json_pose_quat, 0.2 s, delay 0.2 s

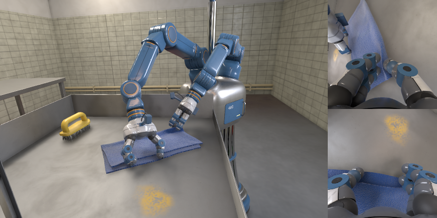R 358 -737 951, 62 -18 -76, -16 -98 11, 71, tips 0 -47 116, 15 46 117, -15 46 118. L 263 -532 967, -2 -71 -70, -70 51 -50, 4, tips 0 13 117, 16 -12 119, -17 -14 119. Camera 812 -989 1275, -77 56 -32, 60 80 -4
{"right": {"position": [0.358, -0.737, 0.951], "rotation": [0.076, 0.937, -0.056, 0.336], "gripper": 0.071, "thumb": [0.000, -0.047, 0.116], "index": [0.015, 0.046, 0.117], "middle": [-0.015, 0.046, 0.118]}, "left": {"position": [0.263, -0.532, 0.967], "rotation": [0.154, 0.344, -0.855, 0.355], "gripper": 0.004, "thumb": [0.000, 0.013, 0.117], "index": [0.016, -0.012, 0.119], "middle": [-0.017, -0.014, 0.119]}}

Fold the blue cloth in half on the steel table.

{"right": {"position": [0.359, -0.738, 0.958], "rotation": [0.079, 0.938, -0.054, 0.333], "gripper": 0.072, "thumb": [0.000, -0.048, 0.115], "middle": [-0.016, 0.046, 0.118]}, "left": {"position": [0.259, -0.530, 0.987], "rotation": [0.154, 0.345, -0.856, 0.354], "gripper": 0.043, "thumb": [0.000, 0.034, 0.116], "index": [0.016, -0.031, 0.117], "middle": [-0.016, -0.032, 0.118]}}
